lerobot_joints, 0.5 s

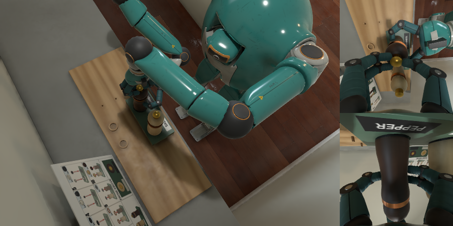R joints 95 34 -112 126 -8 -95 33, 476 -7 99, 93 24 -27, -25 97 1, 42, tips 0 -33 131, 12 27 130, -12 26 130. L joints 109 34 -77 87 -80 89 -112, 465 -12 186, 1 1 -100, -99 14 -1, 16, tips 0 18 130, 12 -16 131, -12 -14 131. Torso joints 466. Base. Camera 647 326 1010, -25 -24 -94, -84 54 9
{"right_j1.pos": 94.6, "right_j2.pos": 33.6, "right_j3.pos": -111.8, "right_j4.pos": 125.5, "right_j5.pos": -7.6, "right_j6.pos": -95.4, "right_j7.pos": 33.4, "right_grip.pos": 34, "right_thumb_x.pos": 0.0, "right_thumb_y.pos": -32.8, "right_thumb_z.pos": 130.9, "right_index_x.pos": 11.5, "right_index_y.pos": 26.8, "right_index_z.pos": 129.9, "right_middle_x.pos": -11.5, "right_middle_y.pos": 26.4, "right_middle_z.pos": 129.9, "left_j1.pos": 109.2, "left_j2.pos": 34.5, "left_j3.pos": -77.1, "left_j4.pos": 87.3, "left_j5.pos": -80.2, "left_j6.pos": 89.3, "left_j7.pos": -112.5, "left_grip.pos": 13, "left_thumb_x.pos": 0.0, "left_thumb_y.pos": 18.0, "left_thumb_z.pos": 129.7, "left_index_x.pos": 11.5, "left_index_y.pos": -16.2, "left_index_z.pos": 130.7, "left_middle_x.pos": -11.5, "left_middle_y.pos": -13.8, "left_middle_z.pos": 130.8, "t1.pos": 465.9, "forward.pos": 0.0, "left.pos": 0.0, "turn_left.pos": 0.0}

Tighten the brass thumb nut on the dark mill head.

{"right_j1.pos": 94.7, "right_j2.pos": 33.6, "right_j3.pos": -111.9, "right_j4.pos": 125.4, "right_j5.pos": -7.8, "right_j6.pos": -95.4, "right_j7.pos": 33.3, "right_grip.pos": 22, "right_thumb_x.pos": 0.0, "right_thumb_y.pos": -21.1, "right_thumb_z.pos": 127.2, "right_index_x.pos": 11.5, "right_index_y.pos": 17.2, "right_index_z.pos": 127.0, "right_middle_x.pos": -11.5, "right_middle_y.pos": 17.3, "right_middle_z.pos": 126.2, "left_j1.pos": 108.7, "left_j2.pos": 34.6, "left_j3.pos": -76.5, "left_j4.pos": 87.5, "left_j5.pos": -80.3, "left_j6.pos": 89.3, "left_j7.pos": -118.9, "left_grip.pos": 1, "left_thumb_x.pos": 0.0, "left_thumb_y.pos": 1.5, "left_thumb_z.pos": 120.2, "left_index_x.pos": 11.5, "left_index_y.pos": -0.7, "left_index_z.pos": 123.1, "left_middle_x.pos": -11.5, "left_middle_y.pos": -1.4, "left_middle_z.pos": 122.0, "t1.pos": 465.9, "forward.pos": 0.0, "left.pos": 0.0, "turn_left.pos": 0.0}
